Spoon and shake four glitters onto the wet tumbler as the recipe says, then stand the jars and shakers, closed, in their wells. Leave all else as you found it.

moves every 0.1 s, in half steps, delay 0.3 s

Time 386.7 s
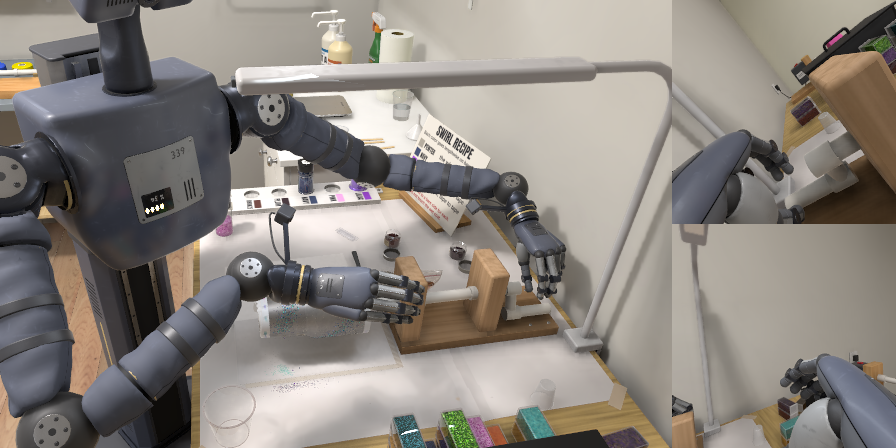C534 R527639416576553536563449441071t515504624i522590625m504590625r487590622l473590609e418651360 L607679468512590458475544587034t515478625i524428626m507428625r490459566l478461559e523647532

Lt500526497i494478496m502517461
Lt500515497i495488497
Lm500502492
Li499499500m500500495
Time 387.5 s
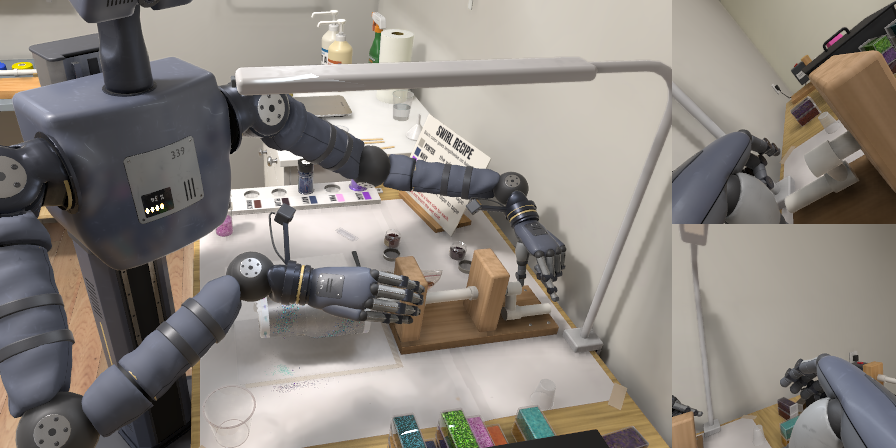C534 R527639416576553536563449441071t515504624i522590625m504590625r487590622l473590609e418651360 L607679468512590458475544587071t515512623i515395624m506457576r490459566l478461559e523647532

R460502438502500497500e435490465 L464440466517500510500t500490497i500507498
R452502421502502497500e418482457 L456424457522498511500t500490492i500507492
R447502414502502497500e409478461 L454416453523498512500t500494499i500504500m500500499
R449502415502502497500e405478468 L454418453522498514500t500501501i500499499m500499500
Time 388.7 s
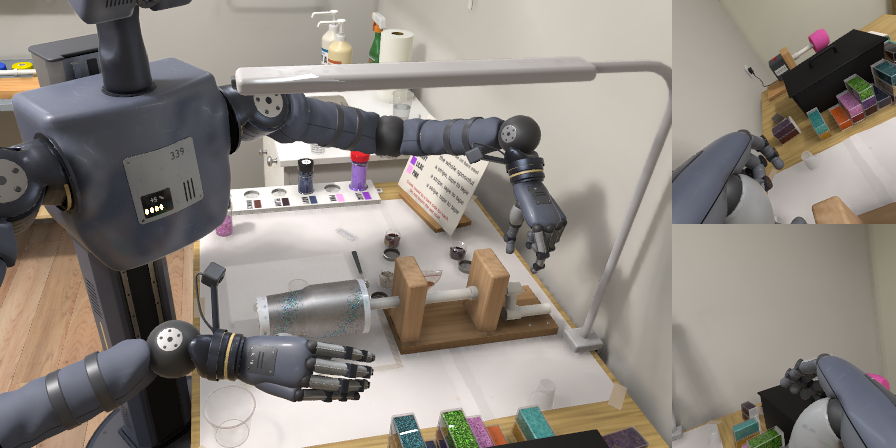C534 R506640382579549536560448439071t515504624i522590625m504590625r487590622l473590609e381642346 L588647451495599488468510594038t516490619i515417618m506456573r490460565l479461559e533629534

Lt500495500i500505498m500500497r500500497l500499498
L500500500500500500500t500493500i501507499r500500497l501500497
Lm500500497r500500497l501500497 B499500502
Lt500507498i500493499m500500504r500500503l500501503 B494500509
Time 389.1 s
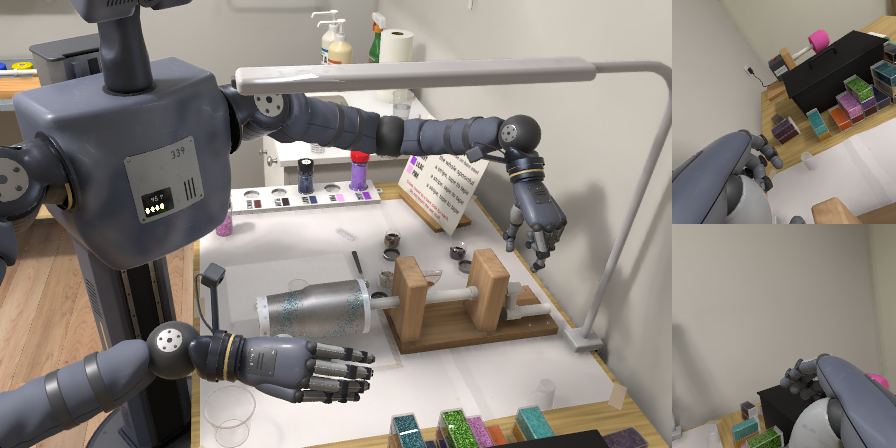C534 R507640382579549536560448439071t515504624i522590625m504590625r487590622l473590609e382642346 L588647451495599488468509594036t515488618i515419618m506456573r490460565l479461559e534629533

Li499491499l500500503 B487500519
Lr500500502l500500502 B481499530
L496496507t499502499r500500501l500500501 B475499540
R500498504 L499498506 B469499548
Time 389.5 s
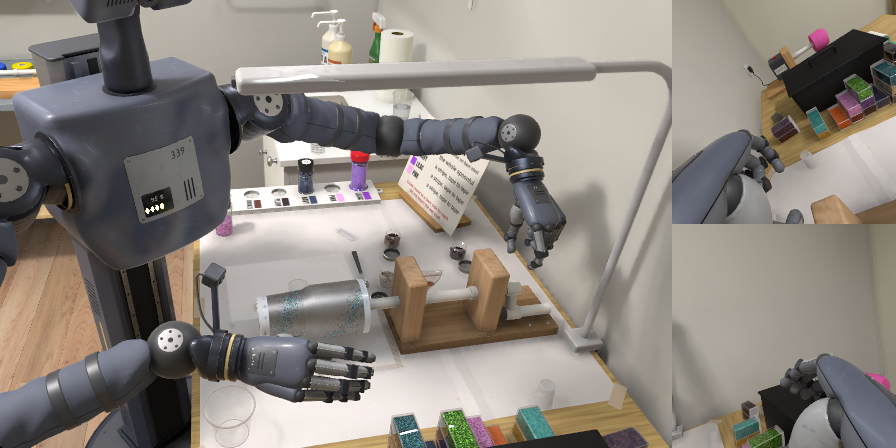C534 R507641384579549538561448440071t515504624i522590625m504590625r487590622l473590609e383642347 L587648454495599489467509594034t515487617i516420617m506456572r490460564l479461558e530629538

B464498555
L498498503 B460498563
R498498503 Lt501500500 B456497568
B453497573
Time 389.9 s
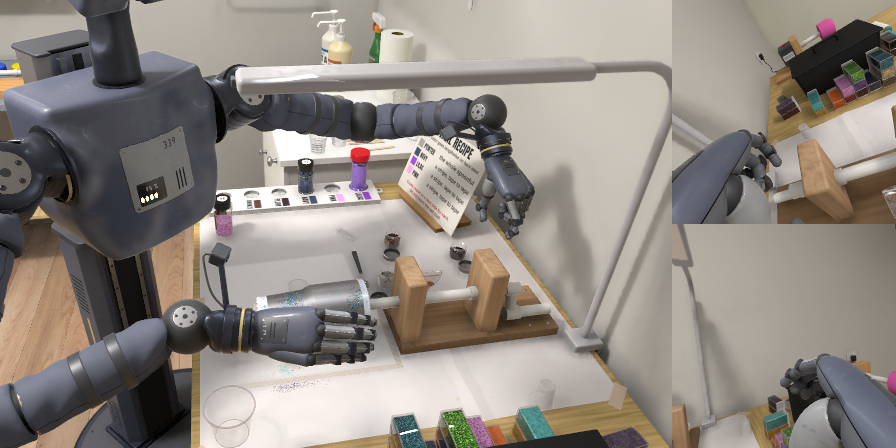C534 R508640405573549547568448448071t515504624i522590625m504590625r487590622l473590609e390642353 L579648485496599488455509589040t515491616i515415617m506456575r490460566l479461560e509629563

B451496576
B449496577
R498498499501500498500 B448496578
B449496577
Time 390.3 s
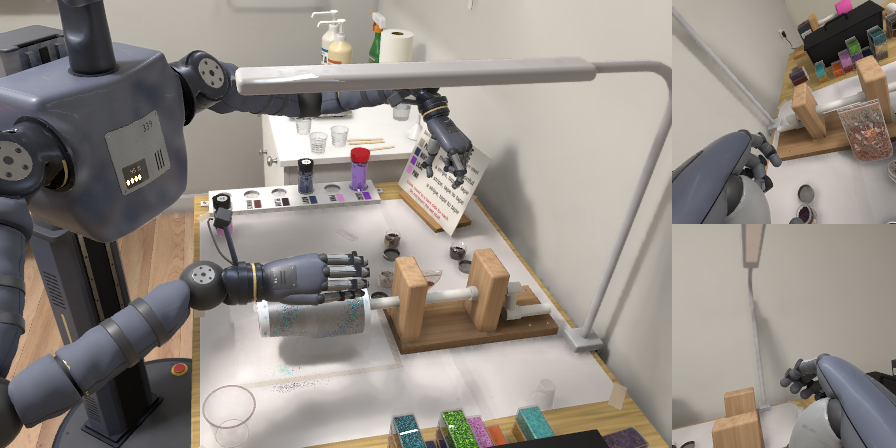C534 R503640444559549564579448467071t515504624i522590625m504590625r487590622l473590609e401643363 L552648539499599487435509575040t515490616i515415617m506456575r490460566l479461560e470629594

B450496576
B452496572
B454497568
B458497562
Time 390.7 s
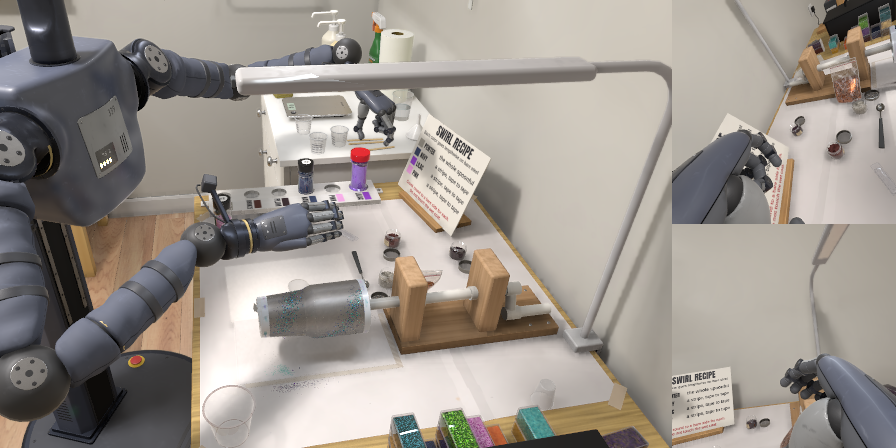C534 R490640476545548575584448484071t515504624i522590625m504590625r487590622l473590609e409643377 L518648579502599487420510560040t515490616i515415617m506456575r490460566l479461560e420629618

R500502496 B462497557
B467498550
B473498540
R502500497 L505500496 B479499532
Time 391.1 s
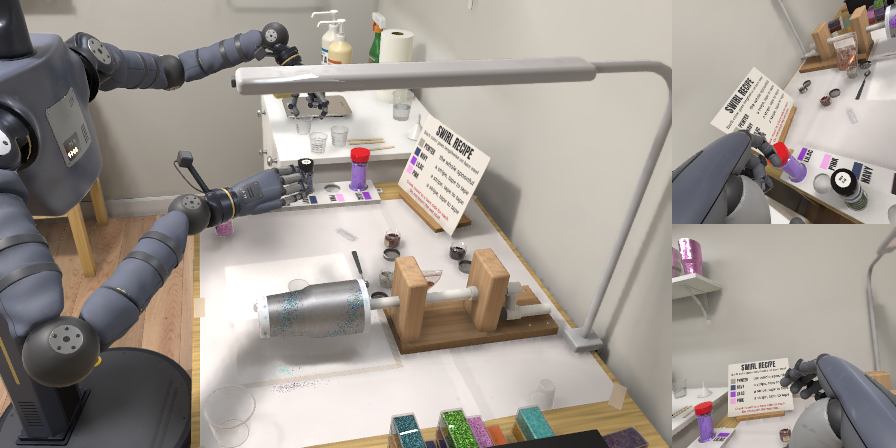C534 R471640504528548583585448501071t515504624i522590625m504590625r487590622l473590609e412643390 L477647610505599488410510542040t515490616i515415617m506456575r490460566l479461560e375629628

B484499523
B491499513
R504500498 L504500498
R504502498
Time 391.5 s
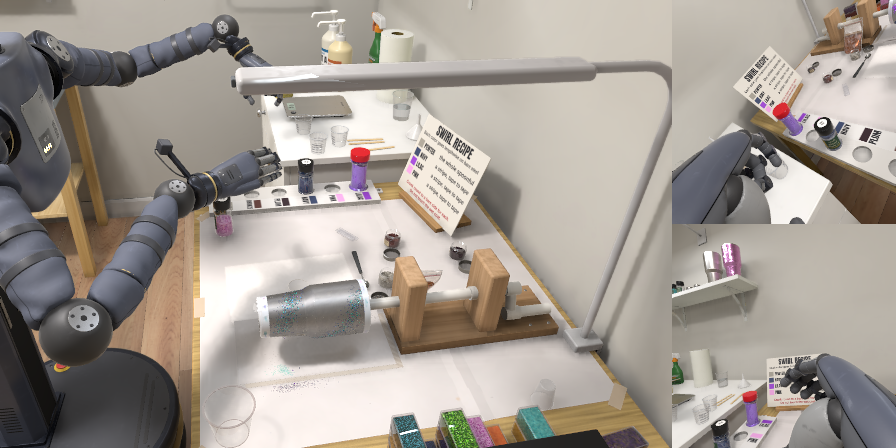C534 R458640517518548586584448511071t515504624i522590625m504590625r487590622l473590609e412643396 L451647624507599489405510531040t515491616i515415617m506456575r490460566l479461560e351629629

hold
hold
R497498501
hold
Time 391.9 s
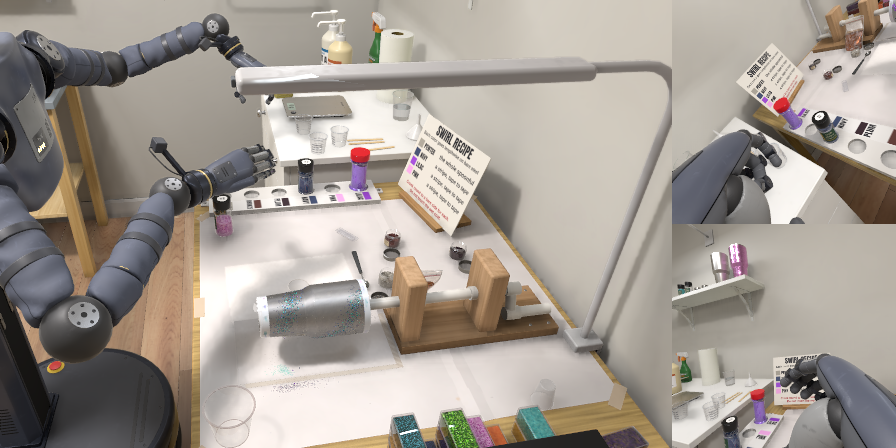C534 R457640518517548586584448512071t515504624i522590625m504590625r487590622l473590609e412643396 L449648624506599489405509530040t515491616i515415617m506456575r490460566l479461560e350629629

hold
hold
hold
hold
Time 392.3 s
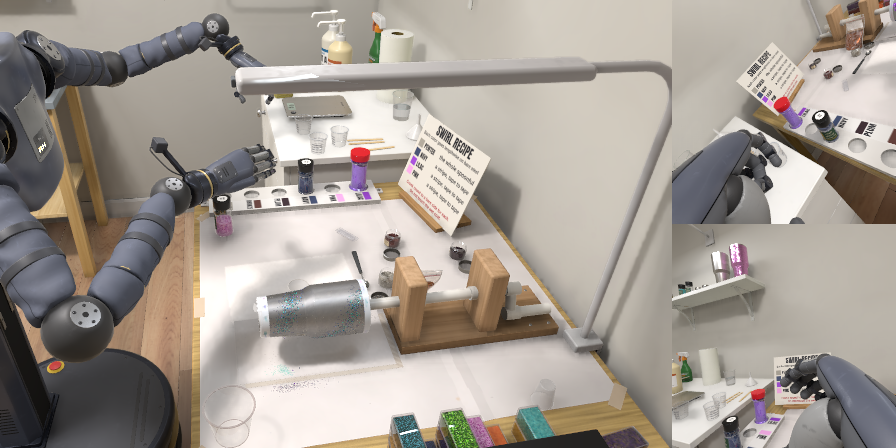C534 R457640519517548586584448513071t515504624i522590625m504590625r487590622l473590609e412643396 L449647625506599489405509529040t515491616i515415617m506456575r490460566l479461560e350629629

L498504485 B500500500
L496508465502498501500
L491514438
L488520416503498502500
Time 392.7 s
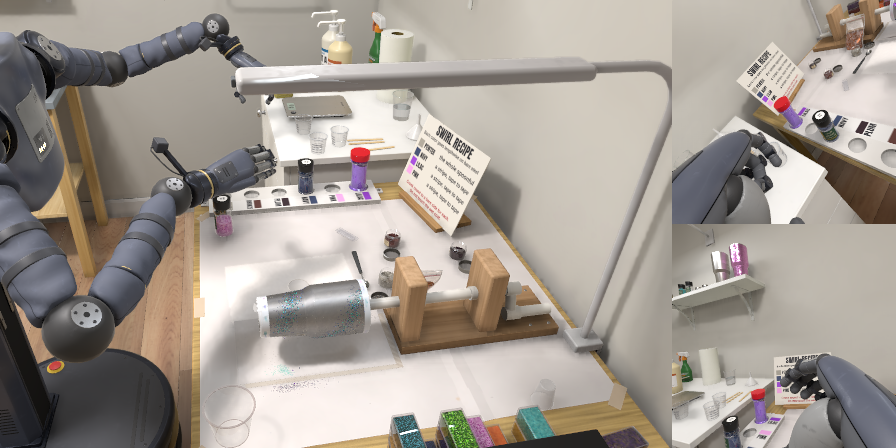C534 R457640519517548586584448513071t515504624i522590625m504590625r487590622l473590609e413643396 L448648625506599489405509529040t515491616i515415617m506456575r490460566l479461560e349629629

L487524403503498502500
L485526397503496502500
L485526397503496502500
L485526397503498502500
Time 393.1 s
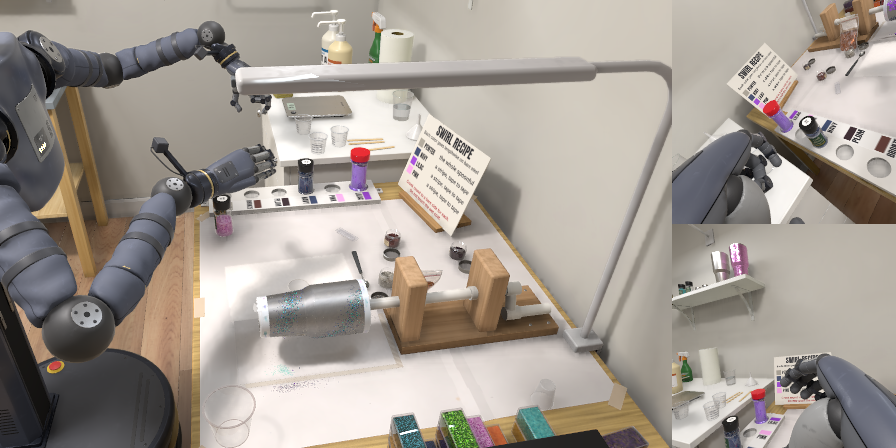C534 R457640519517548586584448513071t515504624i522590625m504590625r487590622l473590609e413643396 L446651610505599491404508528040t515491616i515415617m506456575r490460566l479461560e346631628

L485524397502498504500
L486524396502496504500
L485526397503496502500
L485526397503498502500
